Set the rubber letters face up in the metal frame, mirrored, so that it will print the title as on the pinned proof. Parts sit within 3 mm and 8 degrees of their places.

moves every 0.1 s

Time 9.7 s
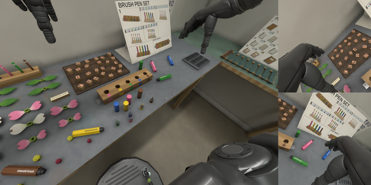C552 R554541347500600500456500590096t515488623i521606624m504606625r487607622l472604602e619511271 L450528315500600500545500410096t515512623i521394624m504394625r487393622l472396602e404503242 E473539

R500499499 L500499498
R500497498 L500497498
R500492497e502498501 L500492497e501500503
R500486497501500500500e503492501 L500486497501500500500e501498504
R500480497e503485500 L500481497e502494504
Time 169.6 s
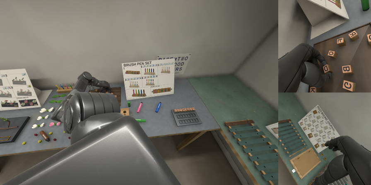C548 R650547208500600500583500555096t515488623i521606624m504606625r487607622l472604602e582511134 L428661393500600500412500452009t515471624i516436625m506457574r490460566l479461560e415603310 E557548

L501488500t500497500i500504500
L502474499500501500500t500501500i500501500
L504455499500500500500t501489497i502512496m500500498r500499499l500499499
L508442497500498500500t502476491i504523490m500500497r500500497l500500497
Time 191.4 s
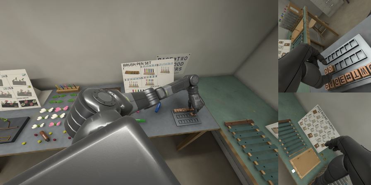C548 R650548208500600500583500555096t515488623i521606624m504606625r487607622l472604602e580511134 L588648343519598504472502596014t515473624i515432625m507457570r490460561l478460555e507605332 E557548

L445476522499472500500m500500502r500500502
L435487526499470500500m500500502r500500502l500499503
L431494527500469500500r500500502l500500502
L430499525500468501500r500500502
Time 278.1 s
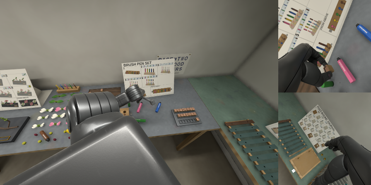C548 R650547208500600500583500555096t515488623i521606624m504606625r487607622l472604602e581511135 L501641357482598509454500411006t517469624i516441625m507455563r490457556l478458551e427616306 E557548

L566500488500538499500
L562500486500537499500
L560500485499538499500
L558500485499538499500
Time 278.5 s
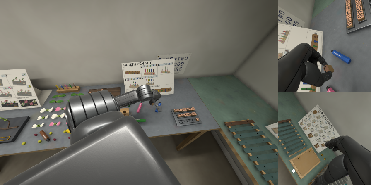C548 R650547208500600500583500555096t515488623i521606624m504606625r487607622l472604602e581511134 L522641352487598516421500439006t517469624i516441625m507455563r490457556l478458551e436615320 E557548

L556500485499537499500
L554500485499537499500t501467486
L552500484499537499500
L551499484499538499500
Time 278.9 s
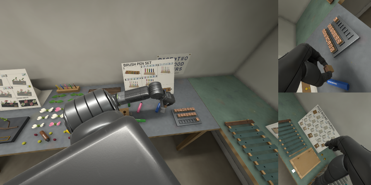C548 R650548208500600500583500555096t515488623i521606624m504606625r487607622l472604602e581511134 L546641346497598520400499490006t517469624i516441625m507455563r490457556l478458551e448612331 E557548

L549499484499538499500
L548499485499538498500
L547499485499537498500
L546499485499537499500
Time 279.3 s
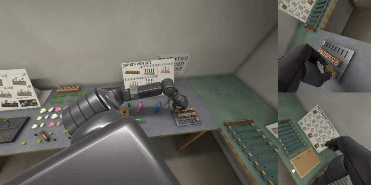C548 R650548208500600500583500555096t515488623i521606624m504606625r487607622l472604602e581511134 L562641340506598519406499534006t515469624i516441625m507455563r490457556l478458551e465610339 E557548

L545500486499537499500
L544501486499537499500
L542504487499537499500
L540508487500537499500
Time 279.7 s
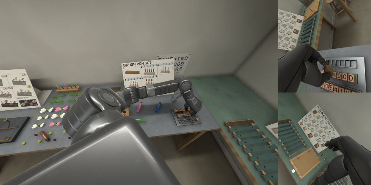C548 R650548208500600500583500555096t515488623i521606624m504606625r487607622l472604602e581511134 L582642334515598512438499579006t515469624i516441625m507455563r490457556l478458551e488606340 E557548

L535514489500536499500
L529519490500534499500
L518520494500527499500
L508517498500519500500
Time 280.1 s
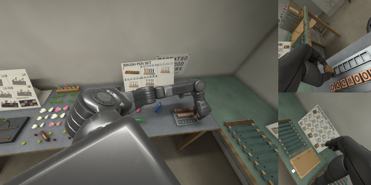C548 R650548208500600500583500555096t515488623i521606624m504606625r487607622l472604602e580511134 L594649329519598504478500598006t515469624i516441625m507455563r490457556l478458551e508601335 E557548

L501510501500511500500
hold
hold
hold
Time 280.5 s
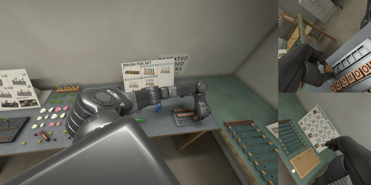C548 R650548208500600500583500555096t515488623i521606624m504606625r487607622l472604602e580511134 L595652329520598502488500599006t515469624i516441625m507455563r490457556l478458551e513599333 E557548

L499500500
L499500500
hold
L497500501
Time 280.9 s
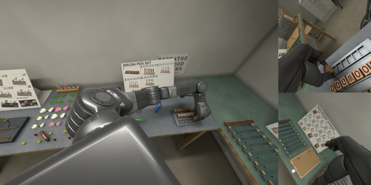C548 R650548208500600500583500555096t515488623i521606624m504606625r487607622l472604602e580511134 L595652329519598502488500599006t515469624i516441625m507455563r490457556l478458551e513599333 E557548

hold
hold
L499499500
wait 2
L498501500499500497500
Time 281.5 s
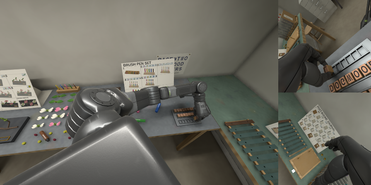C548 R650548208500600500583500555096t515488623i521606624m504606625r487607622l472604602e580511134 L594652329520598502488500599006t515469624i516441625m507455563r490457556l478458551e512600333 E557548

L497504500497499496500
L497508500497499496500
L499508500
L499506500
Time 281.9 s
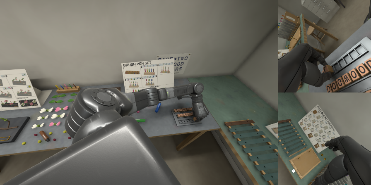C548 R650548208500600500583500555096t515488623i521606624m504606625r487607622l472604602e581511134 L594656329524597500487504599006t515469624i516441625m507455563r490457556l478458551e511602333 E557548

L499502500
hold
hold
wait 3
L499498500
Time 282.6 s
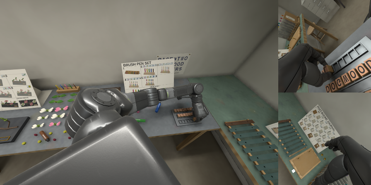C548 R650548208500600500583500555096t515488623i521606624m504606625r487607622l472604602e580511134 L594656329524597500487504599006t515469624i516441625m507455563r490457556l478458551e511602333 E557548

hold
hold
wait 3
L498501500500501500500
L498503500
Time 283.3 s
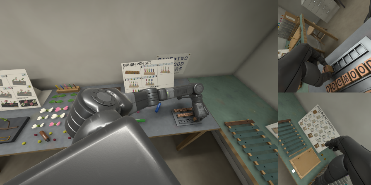C548 R650548208500600500583500555096t515488623i521606624m504606625r487607622l472604602e580511134 L594656329524597500487503599006t515469624i516441625m507455563r490457556l478458551e511602333 E557548

L499505500
L499505501t505467485
L499506501
L498504501
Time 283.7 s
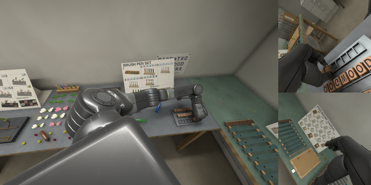C548 R650548208500600500583500555096t515488623i521606624m504606625r487607622l472604602e580511134 L594658329524597500488503599006t515469624i516441625m507455563r490457556l478458551e511602332 E557548

L499502500
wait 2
Lt504469487i506530485
Lt502484495i503515494
L498500500500499500500t500501500i500500501
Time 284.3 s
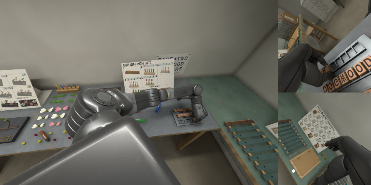C548 R650548208500600500583500555096t515488623i521606624m504606625r487607622l472604602e580511134 L594659329524597500488503599006t515469624i516440625m507455563r490457556l478458551e512602332 E557548

Li500499500
Lt500501500i499499500
L499500500500499500500t500501500i499499499
L499499500t501503500i500497500
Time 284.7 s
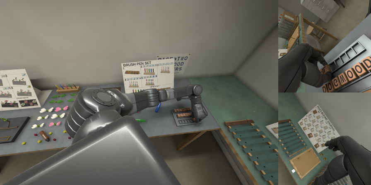C548 R650548208500600500583500555096t515488623i521606624m504606625r487607622l472604602e580511134 L594659329524597500487503599010t514471624i515438626m507455563r490457556l478458551e511602332 E557548

L499498501t501505500i500494500m500499503r500501502l500501501
L499496501500499500500m500500505r500502506l501502505
L499488501500497500500t500501500m500503506r500501505l500502503
L497478500500494500500m499501506r500501503l501502505
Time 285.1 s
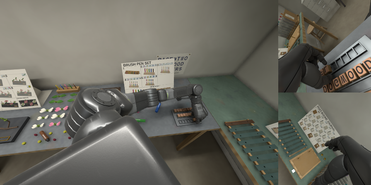C548 R650548208500600500583500555096t515488623i521606624m504606625r487607622l472604602e580511134 L594657329523597500485503599017t515476624i515432626m507456568r490459561l478460554e510602332 E557548

L490469503500484501500m499499504r500500502l500501504
L481465505499473502500t500499500m500499503r500500502
L468469509499466502500m500500502r500500502l500500502
L458475512499463502500m500500502r500500502l501500502
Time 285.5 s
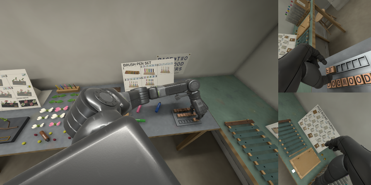C548 R650548208500600500583500555096t515488623i521606624m504606625r487607622l472604602e580511134 L588645331520598507456503590016t515475624i515432626m506456572r490459563l478461558e495605338 E557548

L450485514498462502500m500500502r500500502
L448491515498462502500r500500502
L447496515498462502500e432504499
L446498516498462502500r500501501
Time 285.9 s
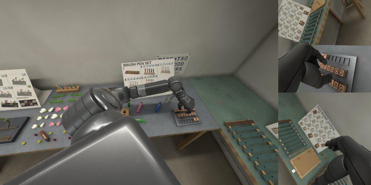C548 R650548208500600500583500555096t515488623i521606624m504606625r487607622l472604602e581511134 L569641337512598514418502557016t515474624i515432626m506456574r490459565l479461560e469608341 E557548

L444499517497462501500
L443499518497462501500
L441500519497462501500e439491484
L440500519497462501500e443492478
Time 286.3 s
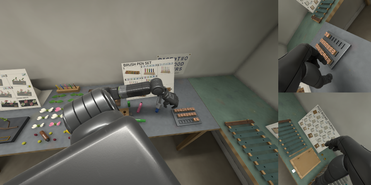C548 R650548208500600500583500555096t515488623i521606624m504606625r487607622l472604602e581511134 L547641344504599514400503509016t515474624i515432626m506456574r490460566l479461560e444605337 E557548

L437501520497462501500e445492472
L436500521498462501500e449494466
L434501522498462501500e454498457
L432501522497462500500e460502450
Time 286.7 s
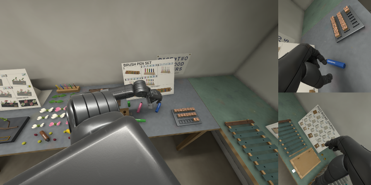C548 R650547208500600500583500555096t515488623i521606624m504606625r487607622l472604602e581511134 L522640351498599511408503460016t515474624i515432626m506456574r490460566l479461560e424603324 E557548

L430501523497463500500e465503446
L430501523497464500500
L429502523498466500500
L430502523498467500500
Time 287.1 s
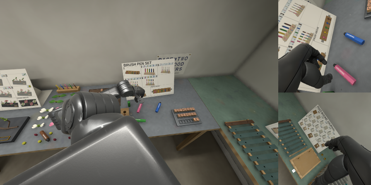C548 R650547208500600500583500555096t515488623i521606624m504606625r487607622l472604602e581511134 L499640359496600507433502426016t515474624i515432626m506456574r490460566l479461560e412603303 E557548

L428502523498468500500
L429502523498469500500
L429503523498471499500
L430503523498473499500
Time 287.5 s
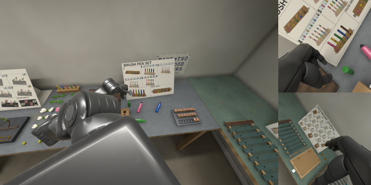C548 R650547208500600500583500555096t515488623i521606624m504606625r487607622l472604602e581511135 L471640367496600503468502405016t515474624i515432626m506456574r490460566l479461560e408603288 E557548

L429502522499474499500
L430501522499476499500e497497487
L430501522499477499500e496496492
L430502522499478499500e496495498
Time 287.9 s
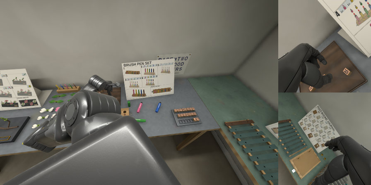C548 R650547208500600500583500555096t515488623i521606624m504606625r487607622l472604602e582511135 L444640376497600501501501400016t515474624i515432626m506456574r490460566l479461560e407602283 E557548

L430501522500480499500
L431501522500482500500
L430502522500483500500
L432505521500484500500
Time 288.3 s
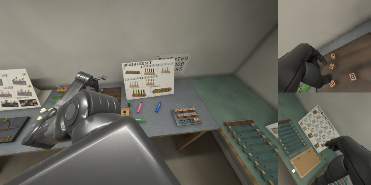C548 R650547208500600500583500555096t515488623i521606624m504606625r487607622l472604602e582511135 L414641385499600499530500405016t515474624i515432626m506456574r490460566l479461560e406600285 E557548

L437514520501486500500
L445523518501488500500
L463528512500491500500
L481527506500494500500
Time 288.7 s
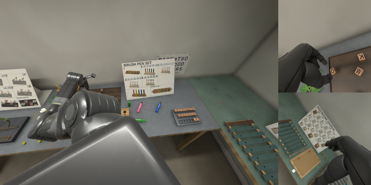C548 R650547208500600500583500555096t515488623i521606624m504606625r487607622l472604602e582511135 L393647391500600500544500410016t515474624i515432626m506456574r490460566l479461560e407600291 E557548

L495518502
hold
hold
L502500500
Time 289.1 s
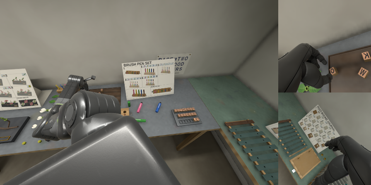C548 R650547208500600500583500555096t515488623i521606624m504606625r487607622l472604602e582511135 L390653392500600500547500412016t515474624i515432626m506456574r490460566l479461560e408602292 E557548

hold
L501503501
L501508501
L501513500
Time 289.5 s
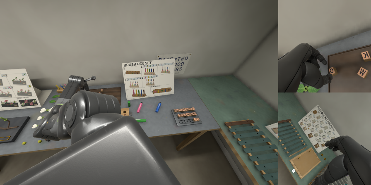C548 R650547208500600500583500555096t515488623i521606624m504606625r487607622l472604602e582511135 L390654392500600500547500412016t515474624i515432626m506456574r490460566l479461560e409602292 E557548

L501515500
L501514500
L501511500
L501507500
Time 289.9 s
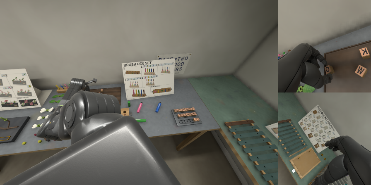C548 R650547208500600500583500555096t515488623i521606624m504606625r487607622l472604602e582511135 L390660392500600500547500412016t515474624i515432626m506456574r490460566l479461560e410604293 E557548

hold
hold
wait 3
L502499500
hold
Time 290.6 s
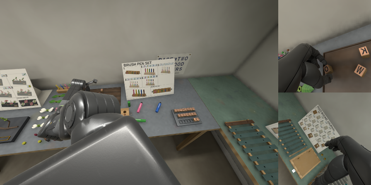C548 R650547208500600500583500555096t515488623i521606624m504606625r487607622l472604602e582511135 L390661392500600500547500412016t515474624i515432626m506456574r490460566l479461560e410605293 E557548

L502499500
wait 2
L501499500500501500500t500495500i500506500
hold
L501499500t500495500i500506500
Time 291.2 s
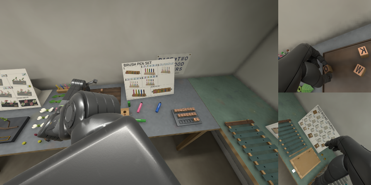C548 R650547208500600500583500555096t515488623i521606624m504606625r487607622l472604602e582511135 L391661392500600500546500411010t515471624i515436626m506456574r490460566l479461560e410604292 E557548

L501499500500501500500t500496500i501507500
Lt500496499i501507498
L501497500t501483494i503518493m500500497r500499498l500500498
L501488500t503471488i505528487r500500497l500500497
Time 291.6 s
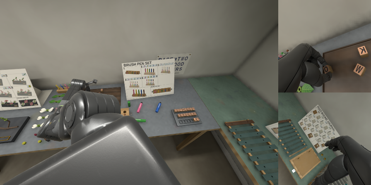C548 R650547208500600500583500555096t515488623i521606624m504606625r487607622l472604602e582511135 L391661392500600500546500411007t515470624i516440625m506456574r490460566l479461559e410604292 E557548

L503475500t504467485i506530485m500500497r500500497l501500497
L513460497500503501500t504467485i506531484m500500497r500500497l501499497e488486492
L527454493500507500500m500500497r500500497
L545460486500511500500t504468486m500500497r500500497l500500498
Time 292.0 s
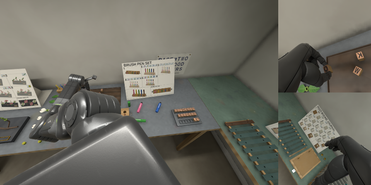C548 R650547208500600500583500555096t515488623i521606624m504606625r487607622l472604602e582511134 L395648391500600500542500409005t515468624i516440625m507456570r490460561l479460556e407600290 E557548

L559474481500513500500m500500497r500500497l500500498
L568488478499515500500
L570495478499516500500m500500497r500499497l500499498
L571499478499518499500
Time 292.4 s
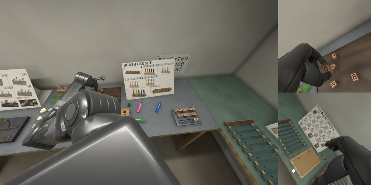C548 R650548208500600500583500555096t515488623i521606624m504606625r487607622l472604602e582511135 L419641383499600500524501403006t515468624i516440625m507456566r491460558l479460553e406601283 E557548

L570500479500520499500m500500497l500499498e501502493
L571501479500522499500r499499499
L571501478499523500500
L572500478499524500500
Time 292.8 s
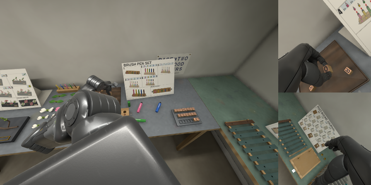C548 R650547208500600500583500555096t515488623i521606624m504606625r487607622l472604602e582511135 L446641375499600501497501400006t515468624i516440625m507456564r490458557l478459551e407602282 E557548

L571500479499525500500m500499499r500498499l500499499
L571500479500527499500
L570500478500529499500
L570500478500530499500e503496533
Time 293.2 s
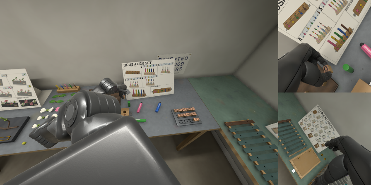C548 R650547208500600500583500555096t515488623i521606624m504606625r487607622l472604602e581511135 L472641366499600501463500407006t515468624i516440625m507455563r490457556l478458550e408603289 E557548

L571499478499532499500e506496542
L571500479499533500500e511496549
L571500479499534500500e517496554
L570500479500536499500
